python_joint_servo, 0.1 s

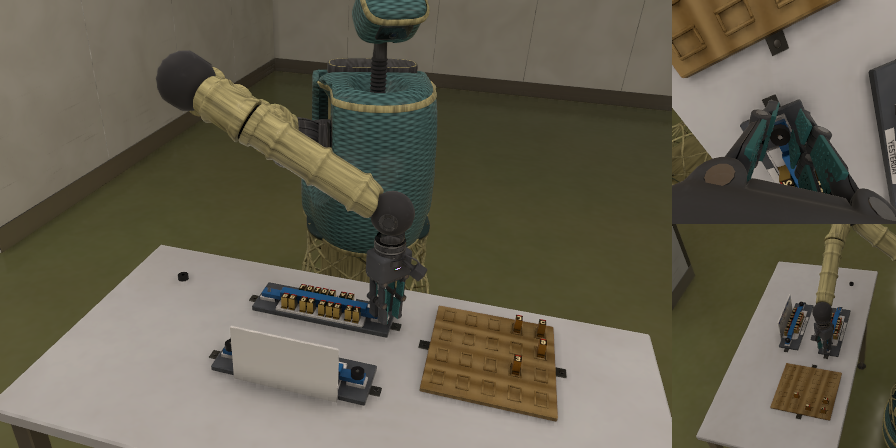R joints 129 26 54 117 116 62 41, 615 -21 933, 0 1 -100, 53 -85 -1, 25. Torso joints 543. Base. Camera 1622 -180 1703, -87 4 -49, 3 100 2
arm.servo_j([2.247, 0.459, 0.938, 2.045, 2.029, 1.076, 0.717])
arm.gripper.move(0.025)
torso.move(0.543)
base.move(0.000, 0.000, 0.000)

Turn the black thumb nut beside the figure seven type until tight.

arm.servo_j([2.306, 0.430, 0.861, 2.046, 2.078, 1.016, 1.150])
arm.gripper.move(0.019)
